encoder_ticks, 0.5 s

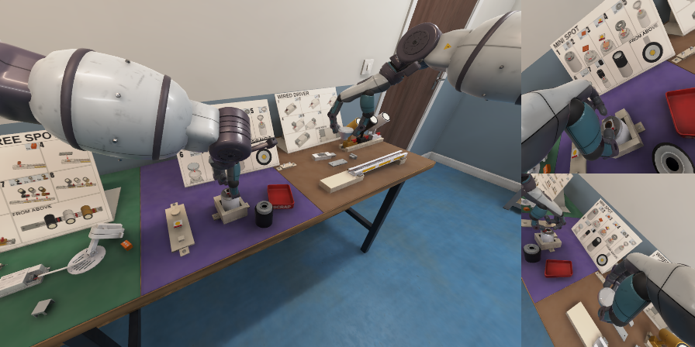R joints 155 64 -112 87 -63 62 154, 800 -403 1035, 0 -1 -100, 72 70 -1, 41, tips 22 27 153, 33 89 154, 9 89 154. L joints 150 25 -116 113 69 -79 111, 730 0 894, 0 0 -100, -94 -34 0, 19, tips 24 -30 133, 25 -84 135, 8 -54 92. Torso joints 291. Base. Camera 262 -16 1260, 82 -15 -56, -18 -98 0
3814,2775,778,3041,1336,2756,3803,41,22,27,153,33,89,154,9,89,154,3757,2328,729,3337,2829,1149,3316,19,24,-30,133,25,-84,135,8,-54,92,291,0,0,2048

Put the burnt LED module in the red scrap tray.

3813,2775,777,3040,1336,2755,3803,27,22,37,151,33,83,153,9,84,152,3755,2324,719,3336,2824,1157,3323,18,24,-31,133,25,-85,135,9,-54,93,292,0,0,2048
